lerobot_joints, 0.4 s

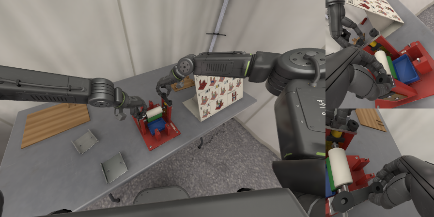R joints 103 33 -112 91 111 -40 -16, 560 -52 930, -1 0 -100, 43 90 -1, 18, tips 13 23 104, 20 53 105, 4 54 104, -8 34 51, -17 34 46. L joints 120 42 -127 126 75 -33 39, 438 68 929, -1 2 -100, -61 79 2, 17, tips 15 -25 104, 20 -54 105, 6 -55 105, -9 -34 52, -18 -33 47. Torso joints 664. Base. Camera 130 -8 1330, 64 -6 -77, -9 -100 0
{"right_j1.pos": 103.0, "right_j2.pos": 33.3, "right_j3.pos": -111.6, "right_j4.pos": 90.6, "right_j5.pos": 110.9, "right_j6.pos": -39.9, "right_j7.pos": -16.0, "right_grip.pos": 22, "right_thumb_x.pos": 13.4, "right_thumb_y.pos": 23.3, "right_thumb_z.pos": 104.3, "right_index_x.pos": 20.0, "right_index_y.pos": 53.2, "right_index_z.pos": 104.9, "right_middle_x.pos": 4.5, "right_middle_y.pos": 54.2, "right_middle_z.pos": 104.4, "right_ring_x.pos": -8.0, "right_ring_y.pos": 34.0, "right_ring_z.pos": 50.9, "right_little_x.pos": -17.4, "right_little_y.pos": 33.8, "right_little_z.pos": 45.6, "left_j1.pos": 119.7, "left_j2.pos": 41.7, "left_j3.pos": -127.4, "left_j4.pos": 125.9, "left_j5.pos": 74.7, "left_j6.pos": -33.2, "left_j7.pos": 39.3, "left_grip.pos": 21, "left_thumb_x.pos": 15.2, "left_thumb_y.pos": -25.0, "left_thumb_z.pos": 103.7, "left_index_x.pos": 19.8, "left_index_y.pos": -53.6, "left_index_z.pos": 104.5, "left_middle_x.pos": 5.9, "left_middle_y.pos": -55.3, "left_middle_z.pos": 105.1, "left_ring_x.pos": -8.5, "left_ring_y.pos": -33.7, "left_ring_z.pos": 51.6, "left_little_x.pos": -17.5, "left_little_y.pos": -33.1, "left_little_z.pos": 46.8, "t1.pos": 664.4, "forward.pos": 0.0, "left.pos": 0.0, "turn_left.pos": 0.0}

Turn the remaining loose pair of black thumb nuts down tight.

{"right_j1.pos": 114.7, "right_j2.pos": 28.4, "right_j3.pos": -125.6, "right_j4.pos": 101.1, "right_j5.pos": 78.5, "right_j6.pos": -35.5, "right_j7.pos": 49.6, "right_grip.pos": 4, "right_thumb_x.pos": 14.2, "right_thumb_y.pos": 39.2, "right_thumb_z.pos": 99.3, "right_index_x.pos": 19.1, "right_index_y.pos": 46.4, "right_index_z.pos": 102.9, "right_middle_x.pos": 4.7, "right_middle_y.pos": 48.3, "right_middle_z.pos": 102.4, "right_ring_x.pos": -7.9, "right_ring_y.pos": 33.9, "right_ring_z.pos": 48.3, "right_little_x.pos": -17.4, "right_little_y.pos": 33.8, "right_little_z.pos": 43.7, "left_j1.pos": 102.3, "left_j2.pos": 42.7, "left_j3.pos": -108.4, "left_j4.pos": 107.2, "left_j5.pos": 123.9, "left_j6.pos": -51.4, "left_j7.pos": -51.4, "left_grip.pos": 3, "left_thumb_x.pos": 12.5, "left_thumb_y.pos": -43.4, "left_thumb_z.pos": 96.9, "left_index_x.pos": 18.7, "left_index_y.pos": -45.5, "left_index_z.pos": 101.6, "left_middle_x.pos": 5.2, "left_middle_y.pos": -43.9, "left_middle_z.pos": 101.0, "left_ring_x.pos": -8.4, "left_ring_y.pos": -34.5, "left_ring_z.pos": 48.5, "left_little_x.pos": -17.8, "left_little_y.pos": -34.1, "left_little_z.pos": 43.7, "t1.pos": 663.5, "forward.pos": 0.0, "left.pos": 0.1, "turn_left.pos": 0.0}
